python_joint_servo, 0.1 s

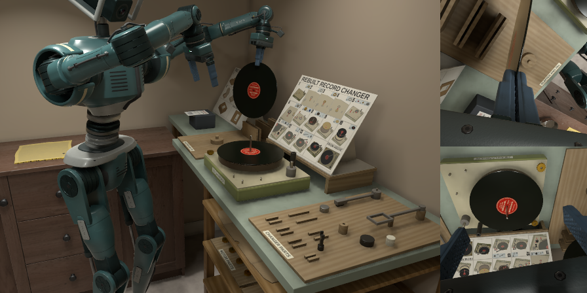R joints 108 8 -77 99 -79 89 -143, 367 86 368, 15 23 -96, -84 54 -1, 110. L joints 139 72 -123 64 -73 114 -28, 393 556 371, -5 -19 -98, -34 -92 20, 1. Torso joints 494. Base. Camera 918 -1005 583, -39 85 -35, 91 42 1
right.servo_j([1.886, 0.145, -1.344, 1.732, -1.385, 1.559, -2.497])
right.gripper.move(0.110)
left.servo_j([2.432, 1.264, -2.148, 1.118, -1.274, 1.983, -0.481])
left.gripper.move(0.001)
torso.move(0.494)
base.move(0.000, 0.000, 0.000)

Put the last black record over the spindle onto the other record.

right.servo_j([1.885, 0.146, -1.344, 1.733, -1.386, 1.558, -2.496])
left.servo_j([2.372, 1.283, -2.111, 1.165, -1.056, 1.939, -0.141])
left.gripper.move(0.000)
